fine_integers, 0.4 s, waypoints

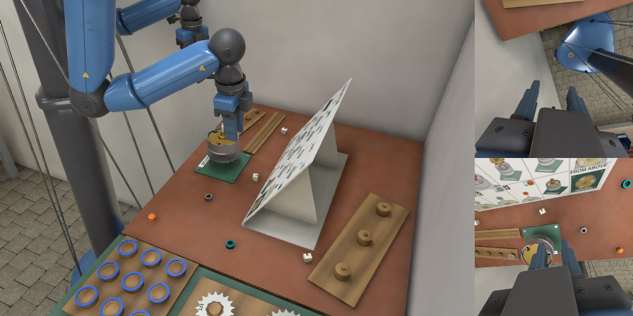R 310 -234 181, 9 6 -99, -55 -83 -10, 27. L 251 180 175, 2 0 -100, -86 -50 -1, 49. Base. Camera 170 -992 704, 15 77 -62, 98 -18 1
30979,-23419,18052,-29198,8893,-989,2668,25069,17966,17515,-27178,15640,-223,4874,0,0,0

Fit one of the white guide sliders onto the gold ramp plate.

32646,-34040,18513,-31050,2186,-2258,2368,25081,17971,17510,-27179,15642,-221,4874,18,1,0
